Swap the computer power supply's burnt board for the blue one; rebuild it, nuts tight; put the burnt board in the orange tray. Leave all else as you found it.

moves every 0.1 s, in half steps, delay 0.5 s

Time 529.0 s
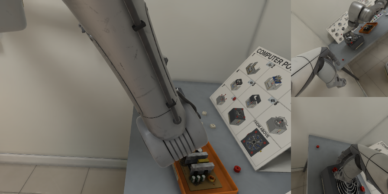C530 R515580413503600503564496577025t515530634i526571636m507571635r489543571e517557310 L447544455500600500401500510032t513482634i516416636m507453580r489457571e335495452

R502496496500462500500
R502496496500462502500
R500496498502460502500
R502498498502460502500
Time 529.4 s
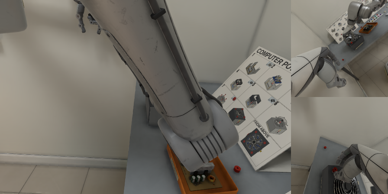C530 R515579413502600504540496592025t515530634i526571636m507571635r489543571e527552306 L447544455500600500401500510032t513482634i516416636m507453580r489457571e335496452

R502498496500462502500
R502496496500462502500
R500496498500462502500e546450508
R500498498500462502500
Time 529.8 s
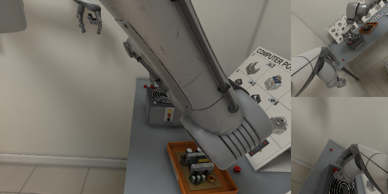C530 R516579413501600504513496599025t515530634i526571636m507571635r489543571e535546302 L447544455500600500401500510032t513482634i516416636m507453580r489457571e335495452

R502498498500462500500
R502498498500462500500
R500496498500462502500
R500496498500462502500
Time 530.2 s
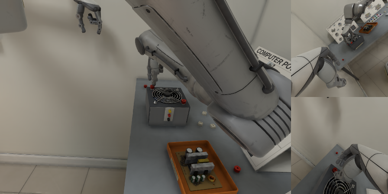C530 R516579413500600504485496599025t515530634i526571636m507571635r489543571e544538302 L447544455500600500401500510032t513482634i516416636m507453580r489457571e335495452

R500496498500462502500
R502498498500462500500
R500496498500462500500
R502496498498462502500
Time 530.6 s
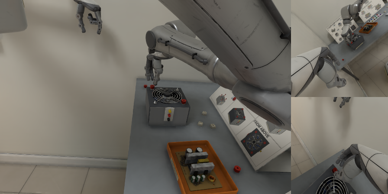C530 R516579413499600504459496591025t515530634i526571636m507571635r489543571e552528304 L447544455500600500401500510032t513482634i516416636m507453580r489457571e335495452

R500496498498462502500
R500498498500462500500
R500498498500462500500
R500496498498462500500
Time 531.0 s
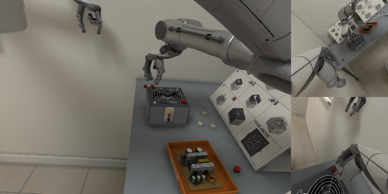C530 R515579413498600504435496576025t515530634i526571636m507571635r489543571e558518309 L447544455500600500401500510032t513482634i516416636m507453580r489457571e335495452

R500496500498460500500
R500496498500460500500
R498496498500462502500
R498496498498462500500
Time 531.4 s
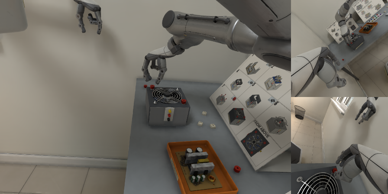C530 R516578413497600503417496556025t515530634i526571636m507571635r489543571e560512315 L447544455500600500401500510032t513482634i516416636m507453580r489457571e334495452

R500496498498462500500
R500498498498462500500
R500498498500462500500e486488547
R500498498500462498500
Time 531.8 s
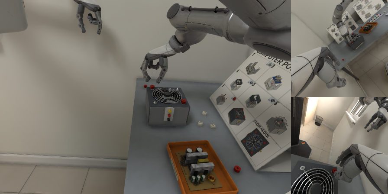C530 R516578413496600502405495530025t515530634i526571636m507571635r489543571e559510323 L447544455500600500401500510032t513482634i516416636m507453580r489457571e334495452

R500496498500462498500
R500496498498462500500
R500496498498462500500
R500498498500462500500
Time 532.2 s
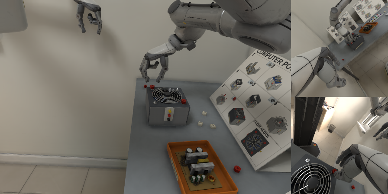C530 R515578413495600500400495503025t515530634i526571636m507571635r489543571e557509331 L447544455500600500401500510032t513482634i516416636m507453580r489457571e334495452

R500498498500462498500
R498498498500462498500
R498498498500462498500
R498498498500462500500
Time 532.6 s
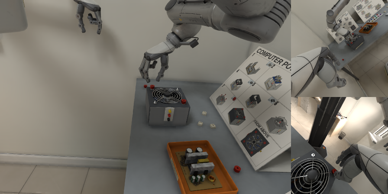C530 R516577413495600499403495475025t515530634i526571636m507571635r489543571e554507339 L447544455500600500401500510032t513482634i516416636m507453580r489457571e334495452

R500496496498462500500
R500498496498464498500
R500498498500462498500e479488535
R500496498500462498500
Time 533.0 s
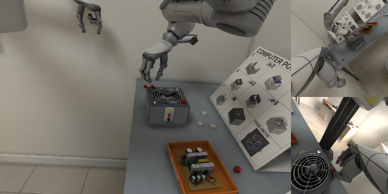C530 R515577413496600498414495449025t515530634i526571636m507571635r489543571e550506347 L447544455500600500401500510032t513482634i516416636m507453580r489457571e334495452

R498496498500466500500
R498496498500470500500e483484527
R500498496500480500500e489478522
hold
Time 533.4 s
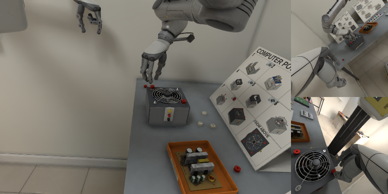C530 R515577413497600497431495428025t515530634i526571636m507571635r489543571e546505353 L447544455500600500401500510032t513482634i516416636m507453580r489457571e334495452

R500500496500498498500e496490510
hold
hold
hold
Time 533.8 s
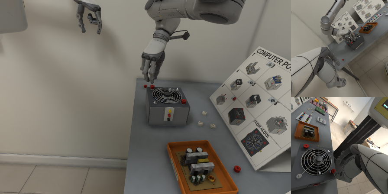C530 R515577413497600496451495413025t515530634i526571636m507571635r489543571e543500359 L447544455500600500401500510032t513482634i516416636m507453580r489457571e334495452

hold
R502512498
R502528498
R500534498
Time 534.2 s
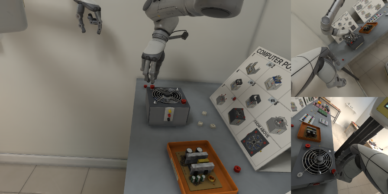C530 R515577413498600496451496413025t515530634i526571636m507571635r489543571e543499360 L447544455500600500401500510032t513482634i516416636m507453580r489457571e334495452

R500528498
R500514496
hold
R500498496
hold
Rt500502500i500498500m500499500
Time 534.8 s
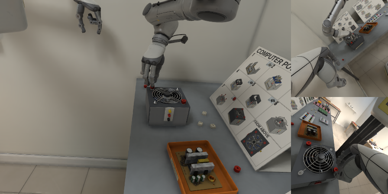C530 R516582413498600496451495413025t515530634i526571636m507571635r489543571e541502361 L447544455500600500401500510032t513482634i516416636m507453580r489457571e334495452

R500500498500502502500t501505500i500494500m500495500
R500500498500504502500
R500500496500506500500t501504500i500494500m500495500
R500498496502506500500t501504500i500494500m500495500
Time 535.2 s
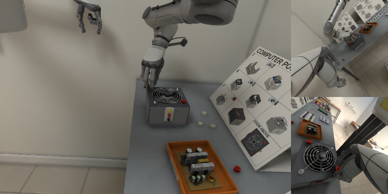C530 R516584413498600496451496413025t515530634i526571636m507571635r489543571e541503361 L447544455500600500401500510032t513482634i516416636m507453580r489457571e334495452

R500498496502508500500t500499500m500495500
R500498496500516500500t500502499i500499499m500500499
R500500496500536500500t500506498i499498498m500499499r500500498
R502500496500560500500t501512497i499497498m500498498r500500497e525506467
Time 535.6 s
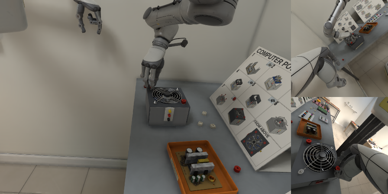C530 R516584413497600496450495414016t516534634i526566636m507567635r489543571e540503361 L447544455500600500401500510032t513482634i516416636m507453580r489457571e334495452

R502498496500586500500t501512497i499496499m500497499r500500497
R500498496502604500500t501511497m500497499r500500497
R500498494502612502500t501510497i499494498m500496498r500500497e558514398
R500498494502616502500t500510497r500500497
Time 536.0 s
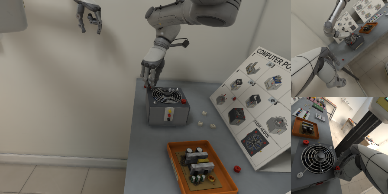C530 R516584413497600496442495419013t516534634i526562635m507563635r489543571e542504359 L447544455500600500401500510032t513482634i516416636m507453580r489457571e334495452

R500500496502616502500t500510497r500500497
R502500496502614500500t500510497r500501497
R500500494504610500500t500510497m499497499r500501497e524520399
R498498494504604502500t500509497r500501497e498560400
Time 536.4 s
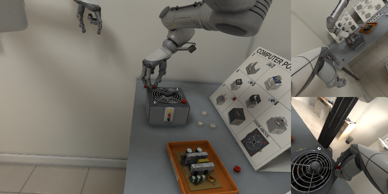C530 R516584413497600498405497470010t516537634i526563635m507563634r489543568e550506347 L447544455500600500401500510032t513482634i516416636m507453580r489457571e334495451

R496498496506602502500t500508498r500501498
R496500498504606500500t500509498
R494498498504612498500t500509497r500501499e404646438
R496498498504616498500t500509497r499501499
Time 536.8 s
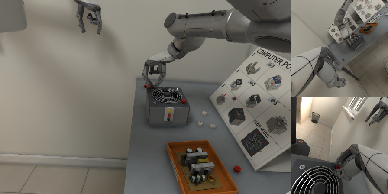C530 R516584413498600500413498549010t516537634i526563635m507563634r489544564e560507325 L447544455500600500401500510032t513482634i516416636m507453580r489457571e334495451

R498498498504616498500t500510497r499501499
R498498500502616496500t500509497
R498498500500618496500t500509497
R498500500500618496500t500509497e369562577
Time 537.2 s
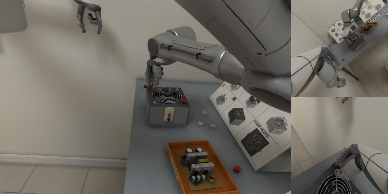C530 R516584413498600502470498595010t516537634i526563635m506562634r489545561e555524307 L447544455500600500401500510032t513482634i516416636m507453580r489457571e334495452

R498500498500602496500t500510497e399534578
R498498498500582496500t500510497e431514571
R500498498498552496500t500510497
R500498498498524498500t500510497
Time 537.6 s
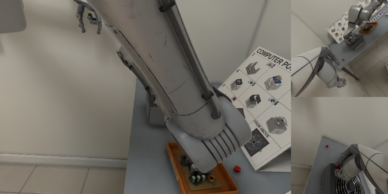C530 R516584413501600503549497587009t516537634i526563635m506562634r488546560e530550304 L447544455500600500401500510032t513482634i516416636m507453580r489457571e335495452

Rt500510497
Rt499510497
Rt499506498i499496499m501500500
R500496498500490498500t500503499i499498499
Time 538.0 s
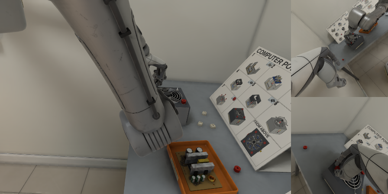C530 R516584413503600502593496537009t516537634i526562635m506561634r488546560e509559317 L447544455500600500401500510032t513482634i516416636m507453580r489457571e335496452

R500492498500474500500t500501500i500500499m499500500
R502492498500446500500t500499500i500501500m499500500
R502496496500414500500m499501500e595470436
R502498496500392500500t500498500i500502501
R502498496500384502500t500498500i500502500m500502500
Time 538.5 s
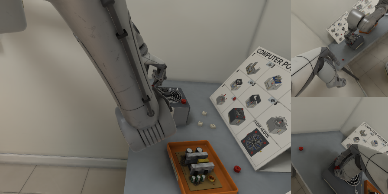C530 R516584413504600501594496533010t516537634i526563635m507562634r488546560e507559320 L447544455500600500401500510032t513482634i516416636m507453580r489457571e335496452

R500498496502384504500t499497500i500504500m500504500e630410449
R500496496502384504500r500500501
R500496496500384504500i500504500m501504501r500498505
R502496498500388506500m501504501r501497507
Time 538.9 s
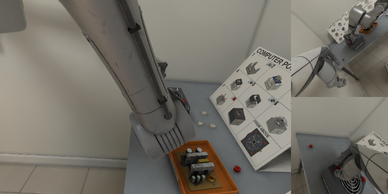C530 R516583413504600502576495564011t516536634i526564635m506562634r488546560e517557313 L447544455500600500401500510032t513482634i516416636m507453580r489457571e335496452

R504496498500394506500t500499500i500502500r501497507
R506494498500400504500r501499506e561364585
R506494498500404504500r500500504
R502494500500400504500
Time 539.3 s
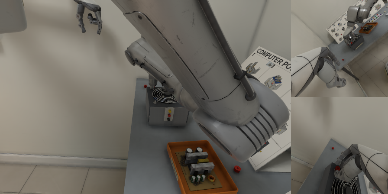C530 R515584413502600503504497600018t516533634i526567635m506566634r488546560e543539303 L447544455500600500401500510032t513482634i516416636m507453580r489457571e335495452

R496492500498392504500
R494492500498386504500
R496494500498384502500
R496496500498384500500
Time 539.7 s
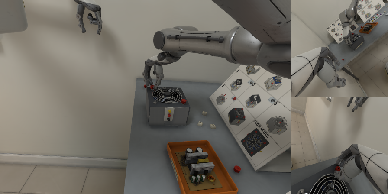C530 R516584413499600503433497574022t515532634i526570635m507569635r489543569e561511314 L447544455500600500401500510032t513482634i516416636m507453580r489457571e334496452

R496496500496384498500e429486619
R498496500496384498500
R498496500496392498500
R498496498498430498500
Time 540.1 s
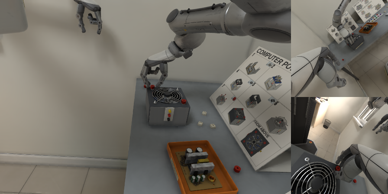C530 R516584413496600501400496508022t515531634i526570635m507570635r489543571e558504333 L447544455500600500401500510032t513482634i516416636m507453580r489457571e334495452

R500498496498472498500
R502498496498494498500
hold
Ri500499500m500499500
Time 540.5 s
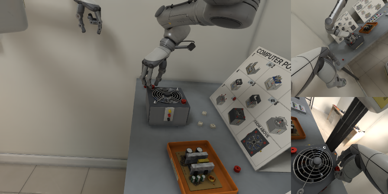C530 R516584413496600498434496425022t515531634i526570635m507570635r489543571e543503358 L447544455500600500401500510032t513482634i516416636m507453580r489457571e334495452

R498502498500502498500t501504500i500496500m500496500
R498504496500504500500
R500502496500506500500i500496500m500496500
R500500496500506500500t500498500i500496500m500496500
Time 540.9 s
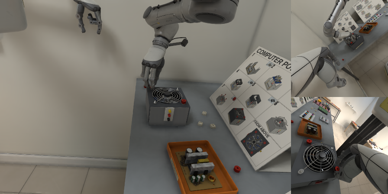C530 R516583413497600496451495413022t515531634i526570635m507570635r489543571e541502361 L447544455500600500401500510032t513482634i516416636m507453580r489457571e335495452

R500498496500508500500i500496500m500496500
R500498496502516500500t500499500i500498500m500499500e506496496
R500498496502536500500t500505499i499500499
R500498496500560500500t501510498i499498499m500498499r500501497
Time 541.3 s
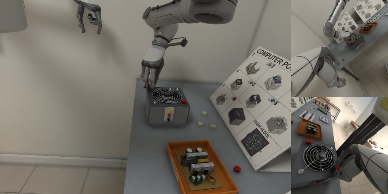C530 R516584413498600496450495413017t516534634i526567635m507567635r489543571e541503361 L447544455500600500401500510032t513482634i516416636m507453580r489457571e334495452

R502498496500586500500t501512497i499496498m500496498r500500497
R502498494502604502500t501511497i499496499r500500497e557510416
R500498494502612502500t501510498r500500497
R500498494502616502500t500510498i499496499r500500497
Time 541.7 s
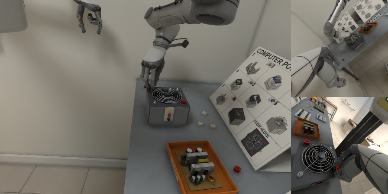C530 R516584413498600496444495417015t516532634i526563635m507563635r489543571e542503360 L447544455500600500401500510032t513482634i516416636m507453580r489457571e334495452

R500500494502616502500t500509498r500500497e548506392
R502500494502616500500t500510497i499495499m500497499r500501497
R500500494504608500500t500509497r500501497e526514403
R496500494504600502500t500508498i499494498r500501497e500560400
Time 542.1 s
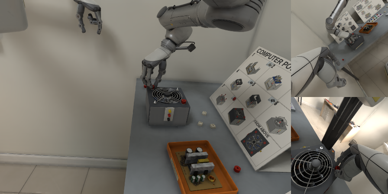C530 R516584413497600498408496460011t516536634i525563635m507562634r489544568e550504348 L447544455500600500401500510032t513482634i516416636m507453580r489457571e334495452

R494500494504598502500t500508498i499493498r500501498
R496500496504602502500t500509498r500501498e443630414
R496500496504606500500t500509497i499495498r500501499
R498500496504612498500t500509497r500501499
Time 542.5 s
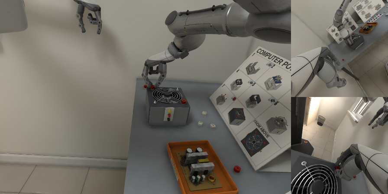C530 R516584413498600500409498541010t516537634i525564635m507562634r489544564e561504327 L447544455500600500401500510032t513482634i516416636m507453580r489457571e334495451

R498500498504616496500t500509497
R498500498502618496500t500508497
R498500498500618496500t500508497e368592549
R500500498500616496500t500509498i499495499m499495498
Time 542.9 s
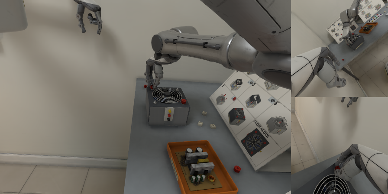C530 R516584413498600502467497594010t516536634i526562635m507562635r489546561e552528305 L447544455500600500401500510032t513482634i516416636m507453580r489457571e334495451

R500500498500606496500t500509498
R498500496498586498500t500509498e419524573
R498500496498560498500t500510497m500497499
R500500496498530496500t500509497i499495498e483500531
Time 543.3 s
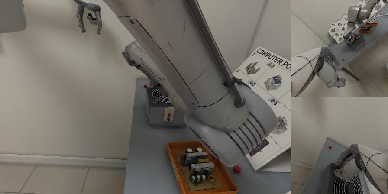C530 R516584413500600504537496593010t516537634i526562635m507562635r489546560e533548304 L447544455500600500401500510032t513482634i516416636m507453580r489457571e335495452

Rt500509497
Rt500508498
Rt499504499i499497499m500499500r500500501
R500500496500494500500t499502500i499498500
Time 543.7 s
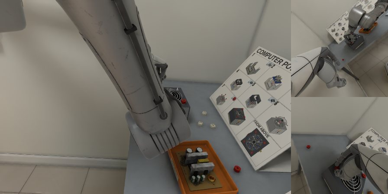C530 R516584413503600503590497544009t516537634i526562635m506561634r489546560e511558317 L447544455500600500401500510032t513482634i516416636m507453580r489457571e335496452

R500496496500478500500t500501500i500499500m500499500r500500499
R502494496500452500500t500500499i500500499m500500499r500500499
R502496498500420500500t500500499i500500499m500501499e586470441
R502498498500396502500t500499500i500501500m500502500
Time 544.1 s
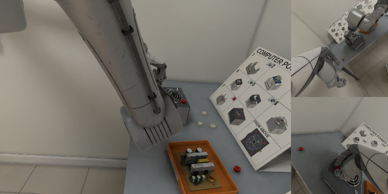C530 R516584413504600502594495532009t516537634i526562635m506561634r489546560e509558321 L447544455500600500401500510032t513482634i516416636m507453580r489457571e335496452

R502498496500386502500t500499500i500502500
R500498496502384502500t499495500i500505500m500505500e628412447
R500496496502382504500m500504500
R500496496500384504500t500497500r500500501
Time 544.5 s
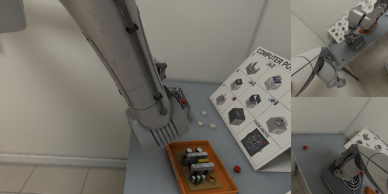C530 R516583413504600502588495548010t516536634i526563635m506561635r489546560e513557317 L447544455500600500401500510032t513482634i516416636m507453580r489457571e335496452

R500494498500386504500i500503501m500503501r500498505
R502494498502392506500m500503501r500497508
R506494498500402506500t500500501r500498508e563352585
R508494500500408504500i500501500r500499506
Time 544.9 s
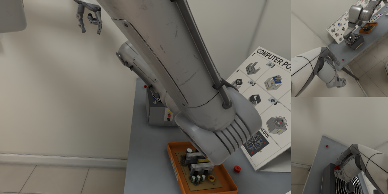C530 R516584413503600503529496596014t516534634i526565635m506564634r489546560e537545305 L447544455500600500401500510032t513482634i516416636m507453580r489457571e335496452

R504492500500404502500
R498492500500398502500r500500502
R494492500498392504500m501501500
R494492500496388504500r500500501
